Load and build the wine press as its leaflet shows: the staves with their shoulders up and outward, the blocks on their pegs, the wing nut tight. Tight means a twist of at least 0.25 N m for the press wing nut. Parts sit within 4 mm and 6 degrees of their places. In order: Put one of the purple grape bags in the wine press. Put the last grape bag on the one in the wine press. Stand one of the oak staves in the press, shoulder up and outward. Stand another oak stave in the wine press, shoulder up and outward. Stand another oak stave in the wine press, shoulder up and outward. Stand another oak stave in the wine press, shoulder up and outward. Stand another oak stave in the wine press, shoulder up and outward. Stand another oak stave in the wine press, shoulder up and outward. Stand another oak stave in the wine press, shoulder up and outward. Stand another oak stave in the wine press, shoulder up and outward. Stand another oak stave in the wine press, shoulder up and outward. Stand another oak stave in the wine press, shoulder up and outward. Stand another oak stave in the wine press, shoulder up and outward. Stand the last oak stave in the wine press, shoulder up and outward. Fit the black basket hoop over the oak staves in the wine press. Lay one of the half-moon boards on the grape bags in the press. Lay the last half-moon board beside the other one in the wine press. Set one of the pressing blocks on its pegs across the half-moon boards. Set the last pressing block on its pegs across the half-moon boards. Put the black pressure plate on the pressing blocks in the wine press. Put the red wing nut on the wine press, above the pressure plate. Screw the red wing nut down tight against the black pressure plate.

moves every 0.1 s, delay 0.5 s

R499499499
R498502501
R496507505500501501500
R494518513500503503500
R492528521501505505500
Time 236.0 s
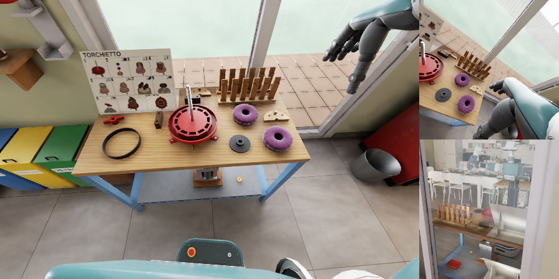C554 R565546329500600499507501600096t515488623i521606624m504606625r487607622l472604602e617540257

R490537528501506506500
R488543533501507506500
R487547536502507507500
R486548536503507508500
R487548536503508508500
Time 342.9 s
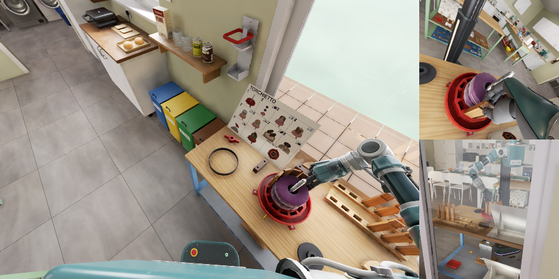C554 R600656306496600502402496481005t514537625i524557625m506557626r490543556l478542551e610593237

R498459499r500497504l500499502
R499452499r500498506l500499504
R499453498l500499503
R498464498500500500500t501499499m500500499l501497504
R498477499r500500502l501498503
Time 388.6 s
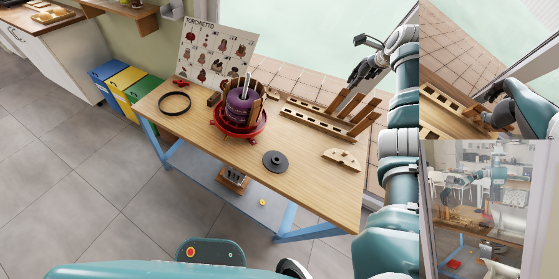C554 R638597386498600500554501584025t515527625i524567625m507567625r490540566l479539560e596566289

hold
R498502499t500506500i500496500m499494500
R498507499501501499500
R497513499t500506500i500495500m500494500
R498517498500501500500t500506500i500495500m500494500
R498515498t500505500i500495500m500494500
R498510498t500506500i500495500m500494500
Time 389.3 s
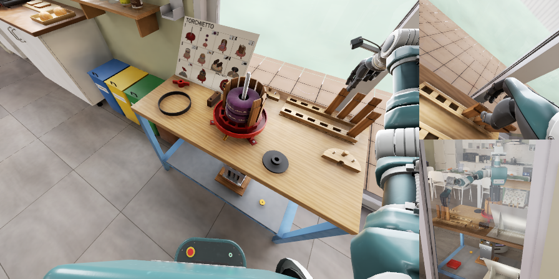C554 R638598386499600499554501584025t515527625i524567625m507567625r490540566l479539560e596566290

R498503499t500502499i500495500m500499499
Rt500503499i500499500m500498499
Rt501508497i499498499m500496498r500500499l500500499
Rt502512496i499497498m500494497r500500497l500500497
R499499498i499496498l501500497
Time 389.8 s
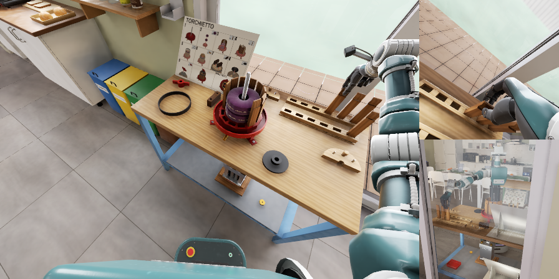C554 R638605386499600500555501583008t515535625i524559625m506558626r490540566l479539560e596570289

Rm499494498r500500497
Rt501510497r500500497l501501497
hold
R498499498r500500497l500500498
Rr500501497l500500498
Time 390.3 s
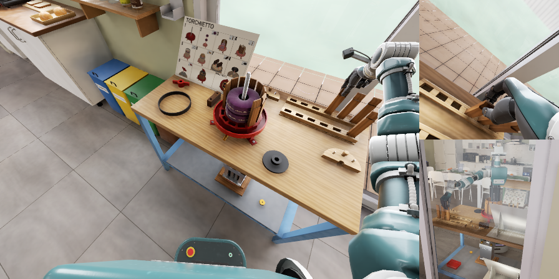C554 R637606387499600500555501583005t515537624i524557625m507556625r490540565l479539559e596570289

hold
hold
R498498498r500501498l500501498
R498497498
R499495498
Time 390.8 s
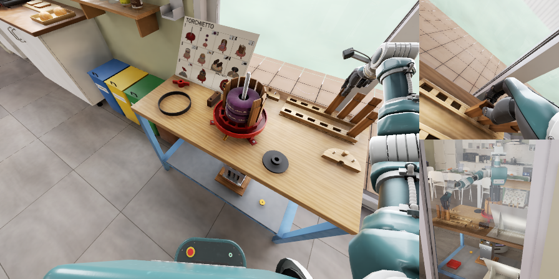C554 R637606386499600500555501583005t515537624i524558625m506556626r490540560l479540555e596571289

R499493498t500510497r499501499l500501499
R498489498
R497485499
R494477500
R486471501501499499500e501490502
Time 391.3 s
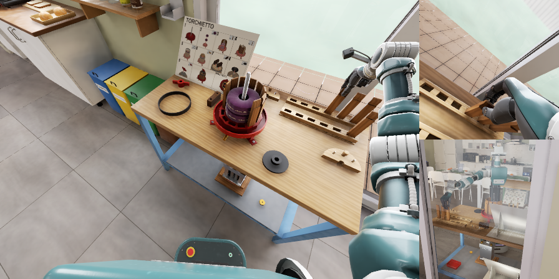C554 R637606386499600500555501583005t515537624i524558625m506556626r490541557l478541552e596571289

R466475505501498499500e500497501
R448484509501497498500
R437491513501496498500
R437492513501496498500
R438492512501496499500
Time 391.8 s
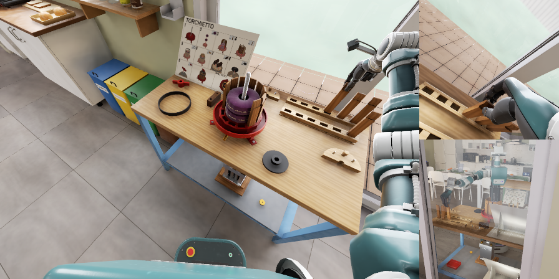C554 R636598387499600500555500583005t515537624i524557625m506556626r490542556l478542551e596568289

R438492511502495499500
R437492512502495498500
R437492512502496498500
R437491513501496499500e476497517
R437492512501495499500
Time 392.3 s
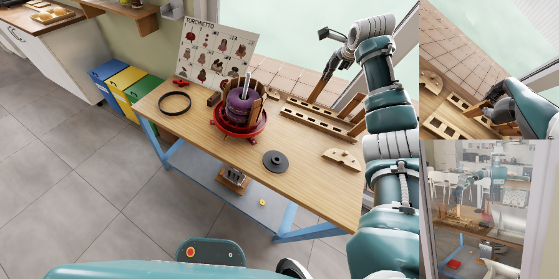C554 R609591393503600502550497586005t515537624i524557625m506556626r490542556l478542551e594571291

R438492512502495498500
R437493512502496498500
R437491512502496498500
R437492510502495498500
R437494508502495499500
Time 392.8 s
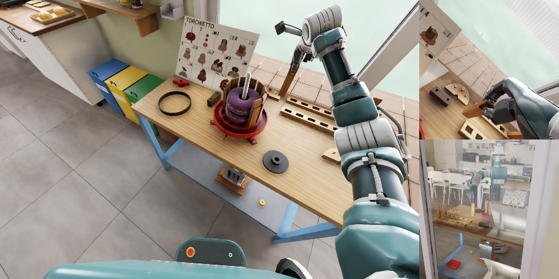C554 R577587400505600505543493590005t515537624i524557625m506556626r490542556l478542551e584573298

R437495505502496499500
R437496499502496498500e468494510
R437498491502496498500
R440498480503495499500
R444500470502495499500
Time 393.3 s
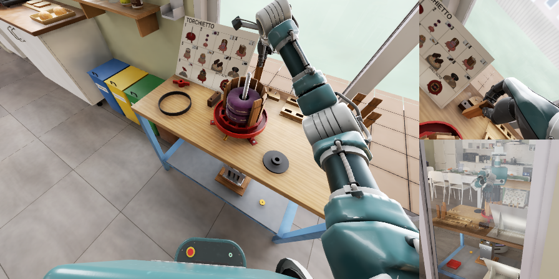C554 R546584407508599509535488593005t515537624i524557625m506556626r490542556l478542551e567571308

R452500460502496498500
R459500452502496498500
R469499444502495499500e508513495
R480499440502495499500e523500496
R494500437501496498500e531495495
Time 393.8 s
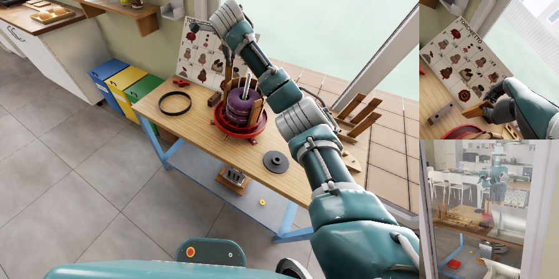C554 R514583403510599514527484595005t515537624i524557625m506556626r490542556l478542551e552570312

R505500436501496498500e530502492
R517500439501495499500e533509487
R528501443501495499500
R540500451500496498500
R547500461501496498500e556496472
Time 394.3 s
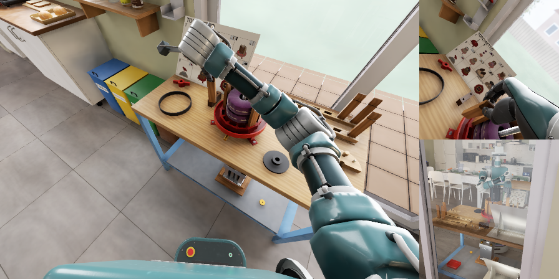C554 R498583377511597520519478596005t515537624i524557625m506556626r490542556l478542551e554576310

R549502481501496498500e559489468
R544505498501497499500e550493467
R527510508499498499500
R510510509
R501507505
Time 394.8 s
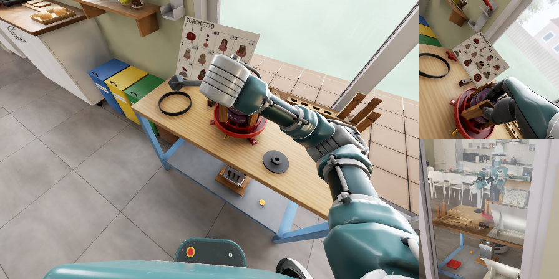C554 R511583348512596524511475596005t515537624i524557625m506556626r490542556l478542551e573580303

hold
hold
hold
R499500499
hold
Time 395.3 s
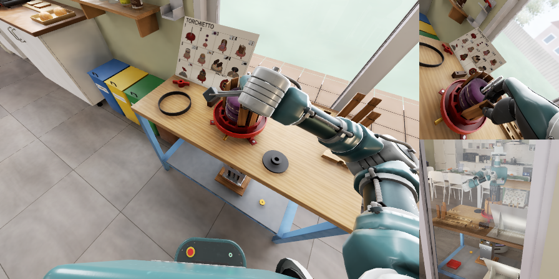C554 R525587348512596525506474596005t515537624i524557625m506556626r490542556l478542551e591578291

R499500500
R499500500
hold
R499500499
hold
hold
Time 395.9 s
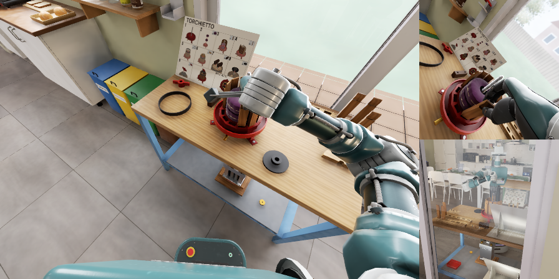C554 R526587348512596525507474596005t515537624i524557625m506556626r490542556l478542551e592579290

R498501500500498498500
R498503500500494495500m500494497r500501500
R498503500500493494500
R499503499
R499502499
R499502499
R499502499
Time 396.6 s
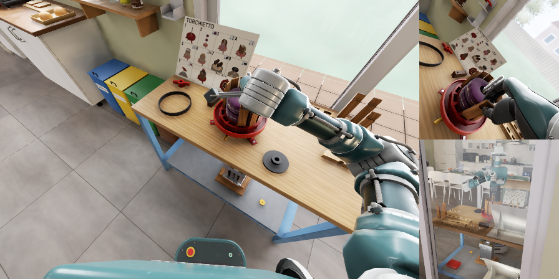C554 R526588349513596525505474596005t515537624i524557625m506556626r490542556l478542551e592579290

R499502499
R499502499
R499502499
R499502499
R499499499
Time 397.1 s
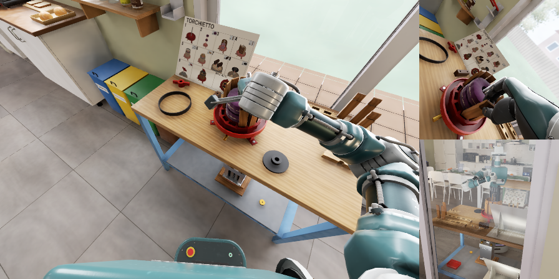C554 R526589349516595526498474597005t515537624i524557625m507556626r490543556l478542551e593579289

hold
hold
hold
hold
hold
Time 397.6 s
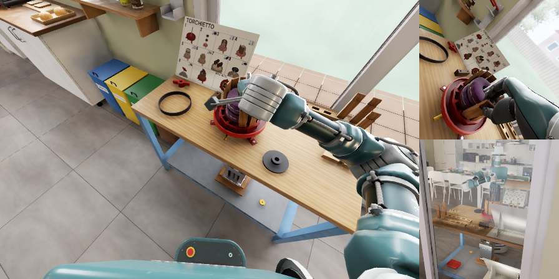C554 R526590349516595526498474597004t515537624i524557625m506556626r490543556l478542551e593579289

R498499498
R496498497
R494498496
R494499496
R495500497499500500500
R498500500498500501500
R501500505496499502500
R505500509493499504500
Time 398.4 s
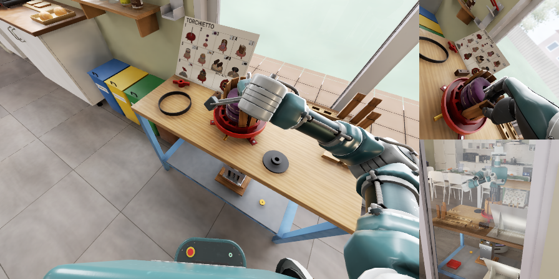C554 R525590349516595526498474597005t515537624i524557625m506556626r490543556l478542551e592579289

R507500511492499505500
R508501512492499505500
R507502511492499505500
R507503511492500505500
R506503509494500504500
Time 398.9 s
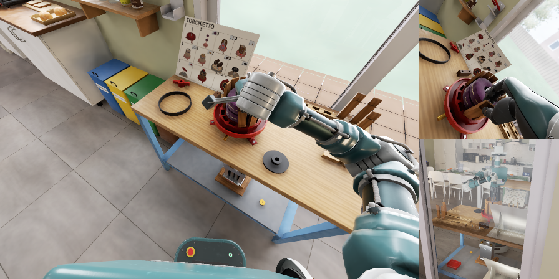C554 R524590349515596523498477597005t515537624i524557625m506556626r490543556l478542551e591579290

R504503506496500502500
R502501502498500501500
hold
R499499499
hold
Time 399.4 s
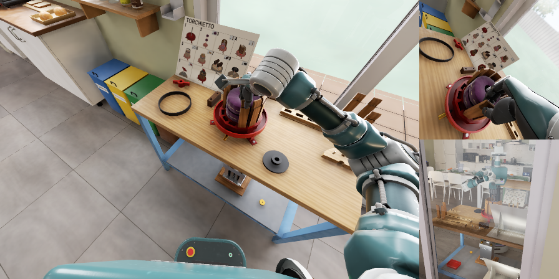C554 R528591354505600508498492600005t515537624i524557625m506556626r490543556l478542551e593578289

R499500499
R499504500500500500500
R498507500499500500500
R498507499
R499504499
R499502499
